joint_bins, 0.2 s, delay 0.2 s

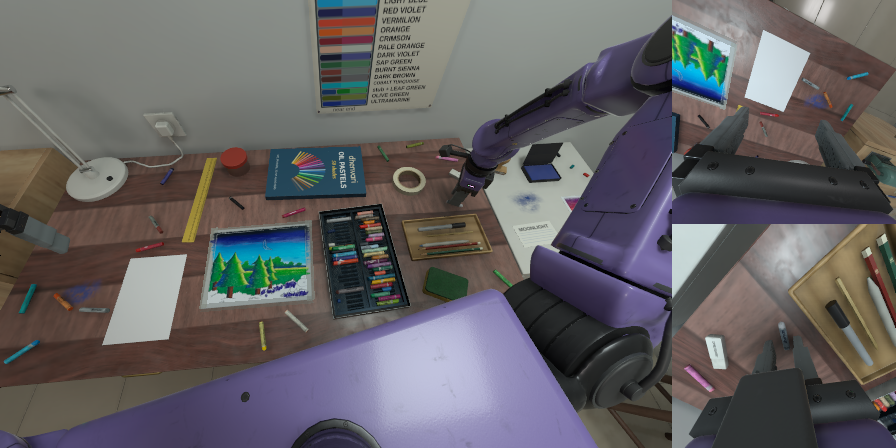R joints 141 33 -20 104 -13 -34 123, 418 -477 34, 0 0 -100, -75 66 0, 27. L joints 157 -13 -39 112 48 -71 -30, 412 419 257, 0 0 -100, 0 100 0, 94. Torso joints 688. Base. Head -17 61. Camera 113 -20 636, 46 -14 -87, -29 -96 0

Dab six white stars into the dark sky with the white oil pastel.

128 128 128 128 128 129 128 73 128 128 128 128 128 128 128 255 128 128 128 128 128 128
